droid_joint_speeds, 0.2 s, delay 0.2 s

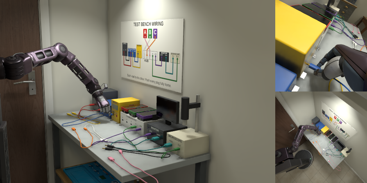R joints 109 39 137 77 -14 31 -46, 249 -642 48, 15 -27 -95, -96 -25 -8, 1, tips 13 28 105, 14 47 105, 6 38 53, -8 36 47, -18 35 42. Torso joints 641. Base. Camera -1514 -351 523, 95 -25 -19, -26 -97 0

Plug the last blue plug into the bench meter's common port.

[-0.01, 0.06, 0.03, -0.12, 0.02, 0.10, -0.01, 1.00, 0.002, 0.013, -0.011, 0.004, -0.019, -0.014, 0.000, 0.000, 0.000, 0.000, 0.000, 0.000, 0.000, 0.000, 0.000, 0.000, 0.000, 0.000, 0.00]
